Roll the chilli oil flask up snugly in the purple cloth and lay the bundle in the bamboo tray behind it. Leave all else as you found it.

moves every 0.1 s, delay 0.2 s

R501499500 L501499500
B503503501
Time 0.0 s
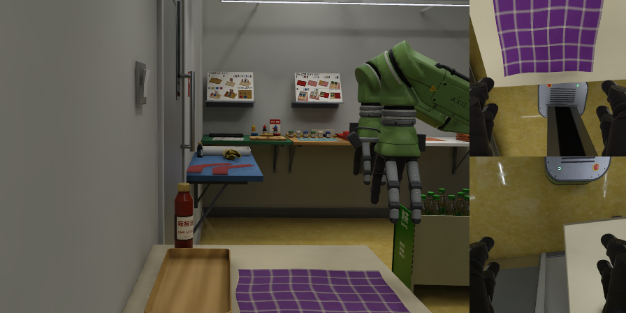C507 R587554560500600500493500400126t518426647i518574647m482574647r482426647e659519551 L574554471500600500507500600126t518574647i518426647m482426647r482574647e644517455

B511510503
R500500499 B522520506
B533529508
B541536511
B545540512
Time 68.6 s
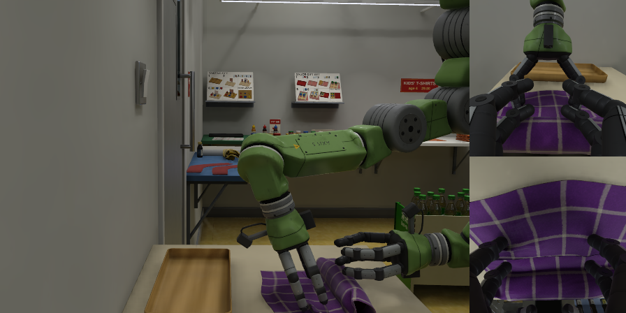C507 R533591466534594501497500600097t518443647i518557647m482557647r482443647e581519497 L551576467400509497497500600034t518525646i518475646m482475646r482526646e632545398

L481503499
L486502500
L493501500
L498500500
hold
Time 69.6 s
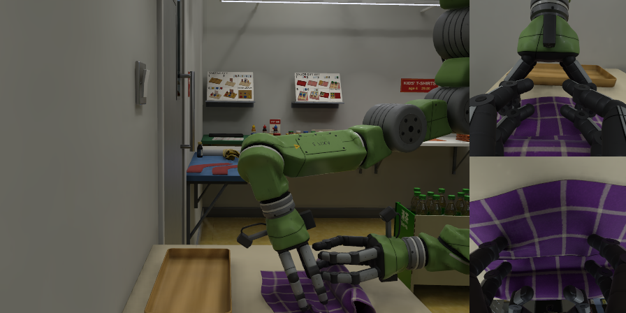C507 R533591466534594501497500600097t518443647i518557647m482557647r482443647e581519497 L542579466400508496496500600034t518525646i518475646m482475647r482525646e634546403

L517501501
L521501501
L523501501r500501500
L523501501
L521501501m500500499
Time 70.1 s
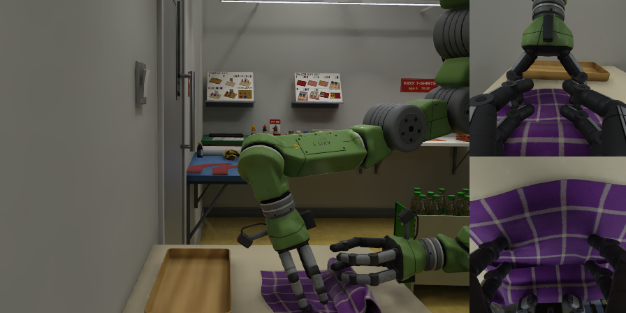C507 R533591466534594501497500600097t518443647i518557647m482557647r482443647e581519497 L551579467400509497497500600034t518525646i518475646m482475647r482524646e631546400

L517501501
L509501500
L503501500
hold
L501501500
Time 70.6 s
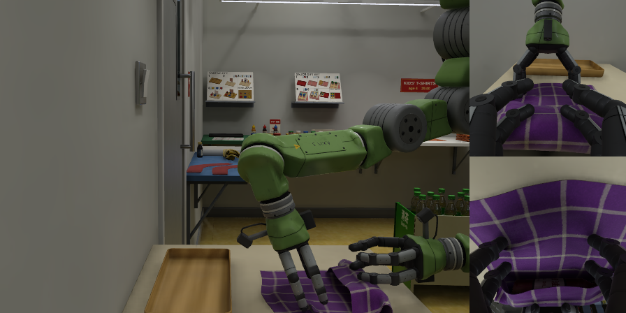C507 R533591466534594501497500600097t518443647i518557647m482557647r482443647e581519497 L559579467400508497497500600034t518525646i518475646m482475646r482525646e628545398

R501498501
R504492501500500501500 Lm500499501
R508485502500500503500
R515480502499500503500 Lr500500501
R520480501499500503500
R522486501500500503500
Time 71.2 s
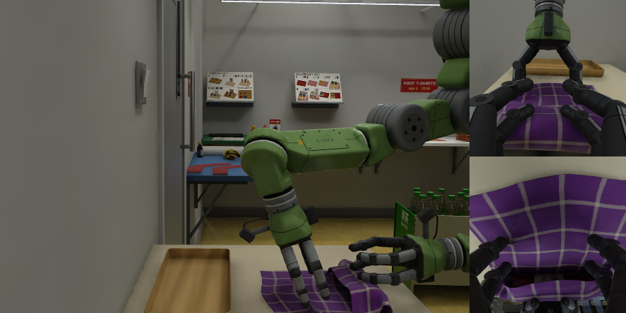C507 R535588466532595501497500600097t518443647i518557647m482557647r482443647e584518498 L559579467400508497496500600034t518525646i518475646m482475647r482525646e628545399

R522493501501500503500
R517501501500500502500 L499501500
R510507501500500502500 L498501500r500501500
R503511500 L495501500
R499513500 L493502499
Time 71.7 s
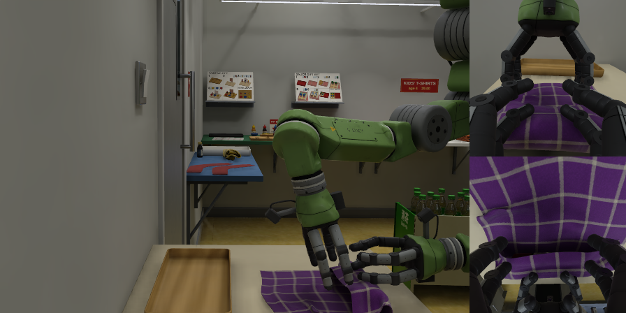C507 R545582467527596501497500600097t518443647i518557647m482557647r482443647e596520502 L559579467400508496496500600034t518525646i518475646m482475647r482525647e628545399

R496514500 L491502499r500501499
R495514500 L490502499
R495512500 L489502499
R495508501 L489502499
R494504501 L488502499
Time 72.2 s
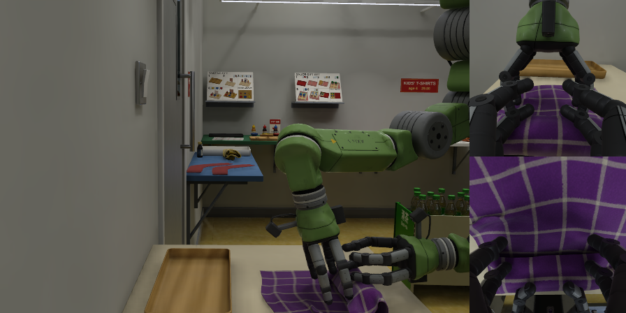C507 R544589467526597501497500600097t518443647i518557647m482557647r482443647e596523502 L555579467400508496496500600034t518525646i518475646m482475647r482525646e630545399

R494502500 L487502499
R494500500 L487502499
R495500500 L489502499
R497499500 L494502499r500501501
hold
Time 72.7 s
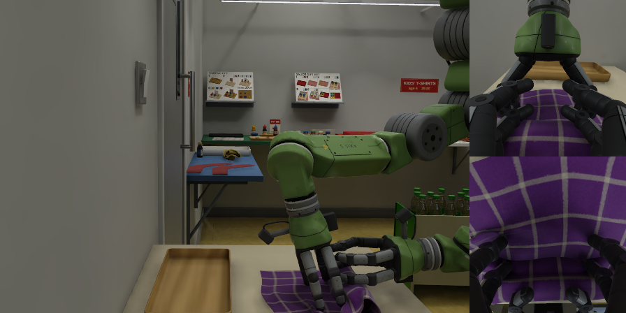C507 R541592467526597501497500600098t518443647i518557647m482557647r482443647e593523501 L548579467400508496496500600034t518525646i518475646m482475647r482525646e632546401

Lm500500499
hold
Lr500499500
hold
hold
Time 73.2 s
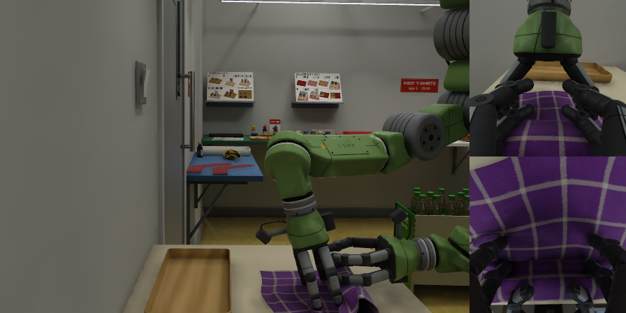C507 R540592466526597501497500600098t518443647i518557647m482557647r482443647e592523501 L546579467400509497497500600034t518525646i518475646m482475646r482526647e632546402

Lm500500501
hold
hold
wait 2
R496500500501500500500 L496501499r500499499
R491499500 L492501499
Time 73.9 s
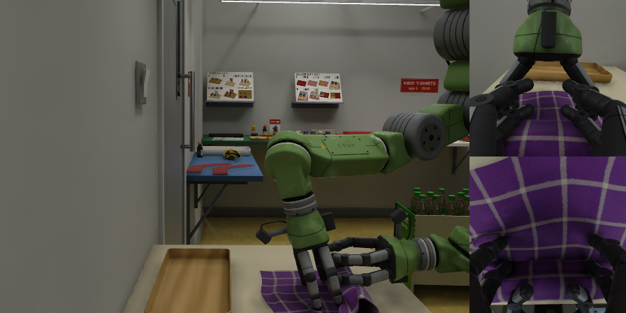C507 R540592466526597501497500600098t518443647i518557647m482557647r482443647e592523501 L546579467400509497497500600034t518525646i518475646m482475647r482525647e632546402

R487499499502500500500 L489502499
R486500499502500501500 L488502499
R485500499 L488501499
R486501500 L488501499
R486500500500500502500 L488502499
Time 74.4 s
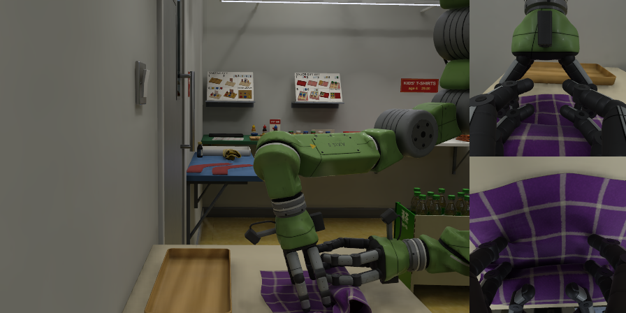C507 R534592466526597503497498600098t518443647i518557647m482557647r482443647e587521498 L541579467400509496496500600034t518525646i518475646m482475647r482524646e633546403

R486499500500500504500 L488502499
R485495500499500506500 L488502499m500500499r500500501
R485492500498500507500 L489502498
R487489500498500507500 L491502499r500500501
R490489500498500507500 L493502499
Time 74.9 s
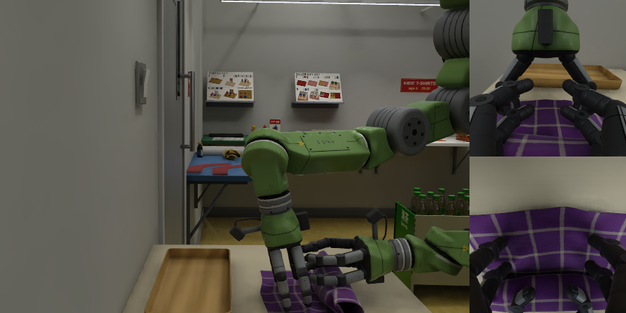C507 R526590466520598502497498600098t518443647i518557647m482557647r482443647e583520497 L535580467400509496496500600034t518525646i518475646m482475646r482525647e633547406

R495492500
L499502499m500500501
hold
R500500500
Lr500500499
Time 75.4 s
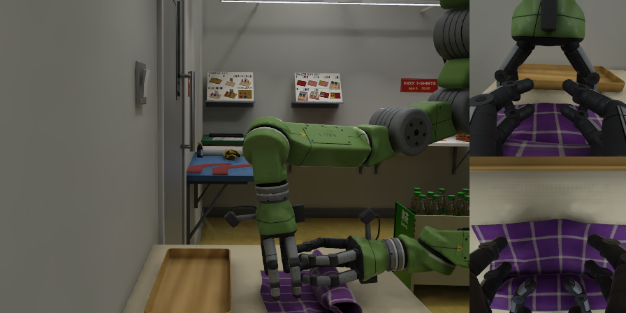C507 R522587466512599500497500600098t518443647i518557647m482557647r482443647e584521498 L532580467400509496496500600034t518525646i518475646m482475646r482525647e633547408

hold
R500499501
R496493505500504501500
R490485511501508503500
R484478517501513504500
R482475521501517504500
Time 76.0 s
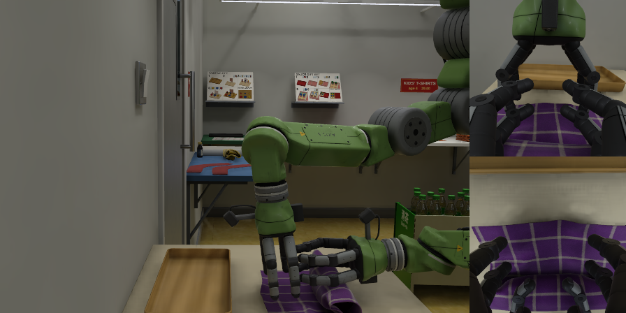C507 R521586466512599500499500600098t518443647i518557647m482557647r482443647e584520498 L532580466401509496496500600034t518525646i518475646m482475647r482525646e633547408

R485479524501518504500
R491485526501518504500 Lm500501499
R496490528501519504500
R499493528500519504500 L500501499
R499494528500518505500 L495501499
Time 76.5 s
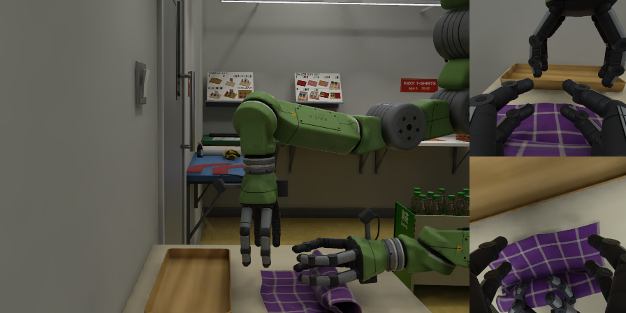C507 R513576478504600499528499596098t518443647i518557647m482557647r482443647e583518503 L532580466401509496496500600034t518525646i518475646m482475647r482525646e633547408

R500495527500518504500 L487501499
R501496524500519504500 L478502498r500500501
R503497520499518504500 L472502498m500499501
R504497518498518504500 L471502498
R505498516498518504500 L472501498
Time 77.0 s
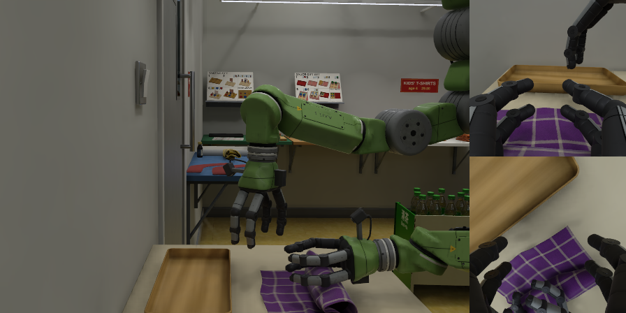C507 R513573492496600499559503581098t518443647i518557647m482557647r482443647e589522509 L526580466400509496496500600034t518525646i518475646m482476646r482525646e632548411

R506499514498519504500 L478501498
R507500512498519504500 L485499498
R508500511497518504500 L493493498
R508500511497518504500 L499485499r500500499
R508500511497518504500 L511484500
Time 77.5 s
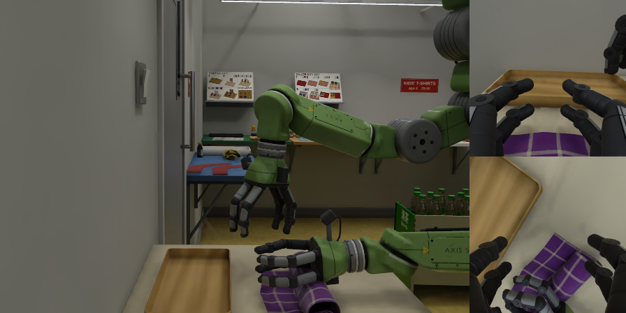C507 R515572500487599497582512556098t518443647i518557647m482557647r482443647e597527513 L514580466400509496496500600034t518525646i518475646m482475647r482525647e628549417

R507500511497518504500 L525488501
R507499511497519504500 L540495502
R508499511497519504500 L548500502
R507500511498517503500 L544503501
R506500509498514503500 L533503500
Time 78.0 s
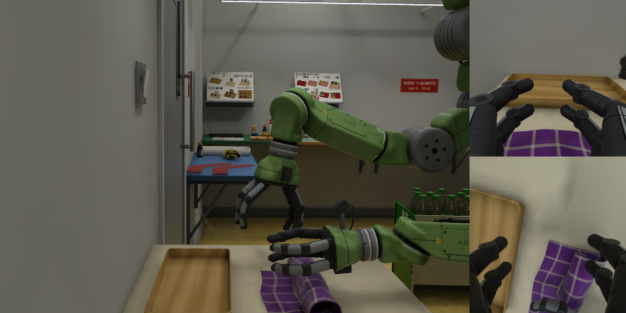C507 R518572506479598497595521525098t518443647i518557647m482557647r482443647e605532516 L522575466400509496496500600034t518525646i518475646m482475647r482525646e632547412

R504500505499509502500 L518502500
R502500502
hold
L501500500
Rt500502500i500498500m500498500r500501500
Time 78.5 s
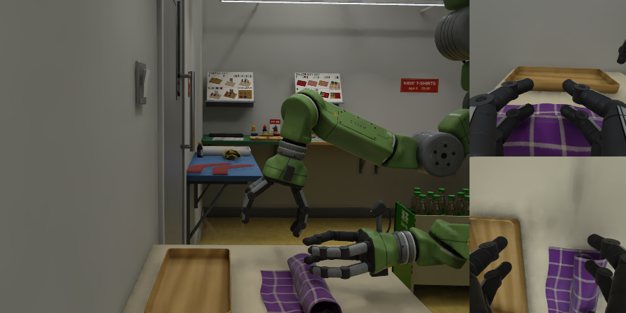C507 R520572510474597499597526503098t518443647i518557647m482557647r482443647e610534517 L537576466400509497496500600034t518525646i518475646m482475647r482525646e634546404

Rt500508500i500492500m500492500r500507500 L502505501
Rt500512500i500488500m500488500r500511500 L501510501
Ri500488500m500488500r500511500 L494509501
Rt500506500i500489500m500490500r500511500 L485504500
Rt500503500i500495500m500495500r500505500 L477503499
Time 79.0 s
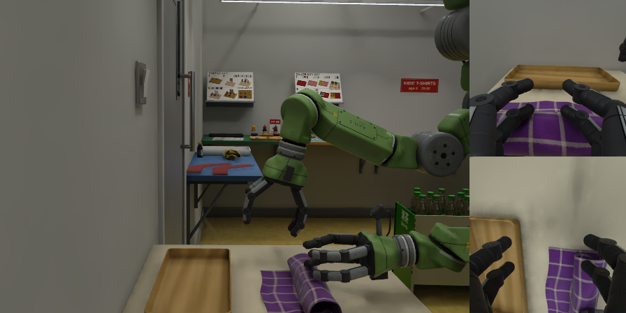C507 R520572510474597499597526504083t518451647i518550647m482550647r482449647e610534517 L537578466400509496496500600034t518525646i518475646m482475647r482525646e634546405

Rt500504500i500496500m500496500r500505500 L472502498
Rt500496500i500496500m500496500r500504500 L469503498
Rt500503500i500489499m500489499r500512499 L468503497m500501499r500500501
Rt500501500i500499500m500499500r500501500 L469503497
Rt500507499i500495499m500495499r500505499 L469502497
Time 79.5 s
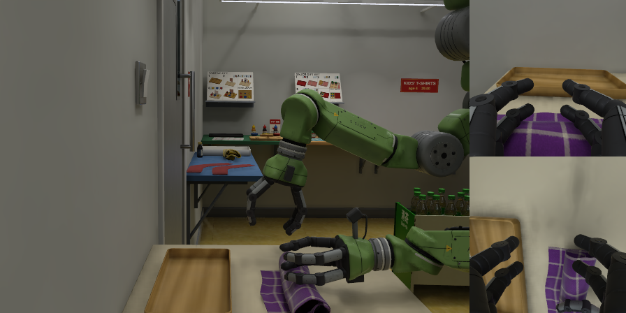C507 R520572510474597499597526504067t518457647i518540647m482540647r482460647e610534517 L524579466400508496496500600034t518525646i518475646m482475647r482525646e632548412

Rt500503500i500505500m500505500r500495500 L469502497
L469503498m500499500
L469503498
L470503497
L470502497
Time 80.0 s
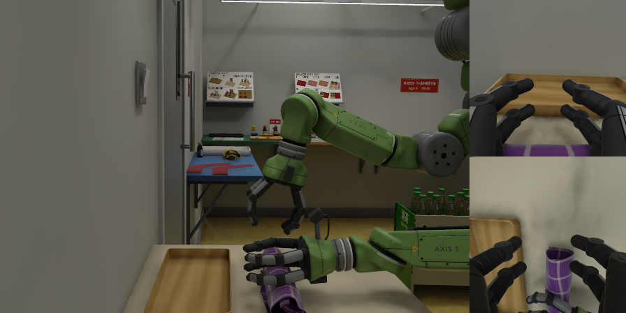C507 R520572510474597499597526504060t518461647i518537646m482537646r482462646e610534517 L507579466400509496496500600034t518525646i518475646m482476646r482525647e624549421

L470502498r500500499
L473502498m500500501
L478501498
L488495498m500500501
L498488498
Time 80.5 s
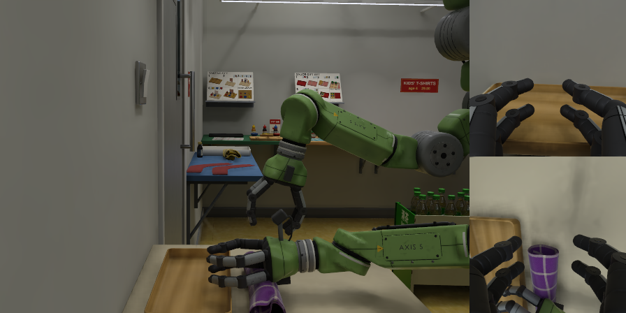C507 R520572510474597499597526504062t518461647i518539646m482539646r482461646e610534517 L490580465400509496496500600034t518525646i518475646m482475646r482525646e613548428

L508482499
R501499499 L517482499m500500499
R500500491 L526486494
R499502480 L532490487
R498503470 L538493482
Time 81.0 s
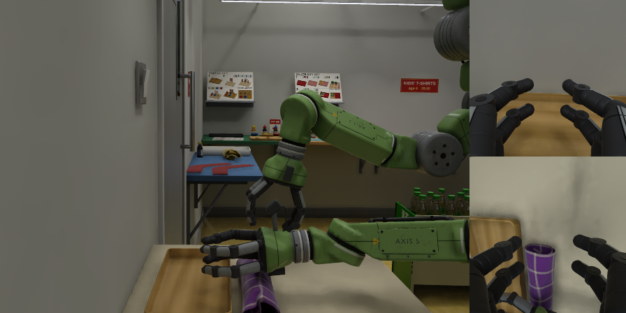C507 R520572510474597499597526504062t518461647i518539646m482539646r482461646e610534517 L490575464400509496496500600034t518525646i518475646m482475647r482525646e615547426

R497504463 L543494479
R496504460 L545494478
R496504459 L545494477
R497505460 L546494478
R497504460 L546494478
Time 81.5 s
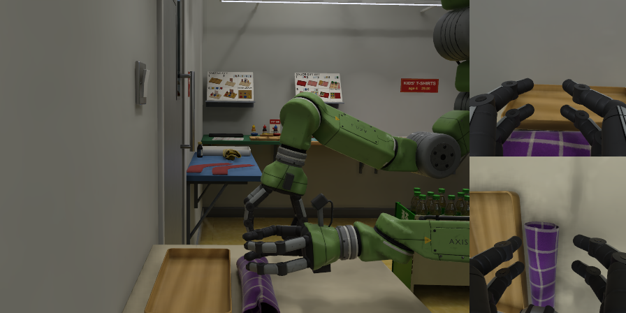C507 R518574494474597500597526504062t518461647i518539646m482539646r482461646e606534513 L510571455400509497497500600034t518525646i518475646m482475646r482525646e634546414

R496504461 L544494479
R496504463 L540495480
R497503469 L533496484
R498502476 L524497489
R500501487499500500500 L514498495
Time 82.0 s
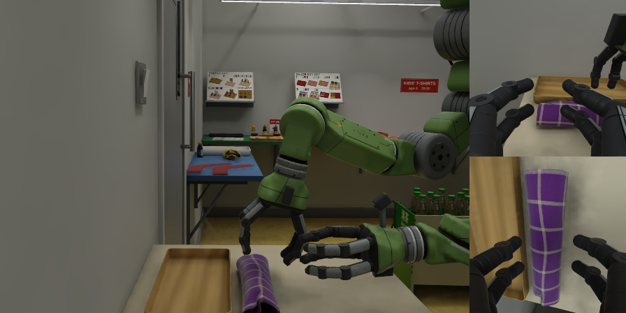C507 R515577473475597500597525504062t518461647i518539646m482539646r482460646e599534505 L533568444400509497497500600034t518525646i518475646m482475646r482525646e651539397

hold
R501500501
hold
hold
hold
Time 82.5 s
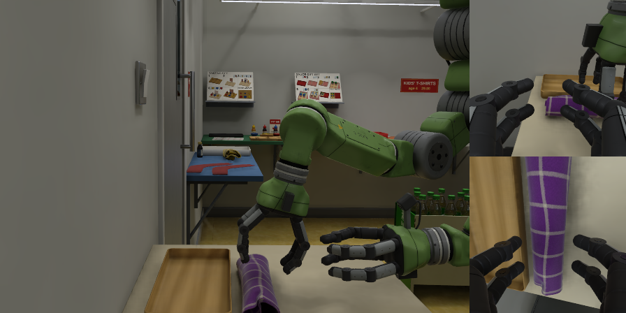C507 R515577466475597499597525504062t518461647i518539646m482539646r482460646e597533502 L540567440400509496496500600034t518525646i518475646m482475646r482525646e654536392

R501499501
L501499500
hold
hold
R499508501500501500500t500502500i500498500m500498500r500502500
R496516501t500503500i500496500m500496500r500504500
